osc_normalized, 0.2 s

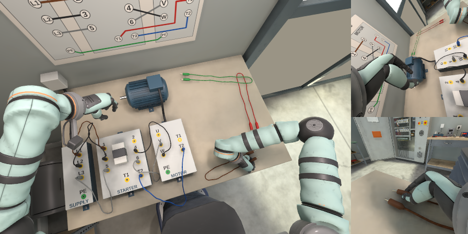R 291 -310 11, 10 -70 -70, -99 -14 0, 0, tips 14 30 104, 14 48 105, 6 37 54. L 549 199 297, 0 0 -100, -53 85 0, 10, tips 13 -23 104, 13 -55 106, 6 -37 62. Base. Camera 331 86 781, 30 -14 -94, -27 -96 6

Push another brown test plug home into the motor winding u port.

[-0.001, 0.002, 0.078, 0.000, 0.000, 0.000, 1.00, 0.000, 0.000, 0.000, 0.000, 0.000, 0.000, 0.000, 0.007, -0.009, 0.000, 0.000, 0.000, 0.000, 0.000, 0.000, 0.75, 0.000, 0.000, 0.000, 0.000, 0.000, 0.000, 0.000, 0.000, 0.000, 0.000, 0.000, 0.000]
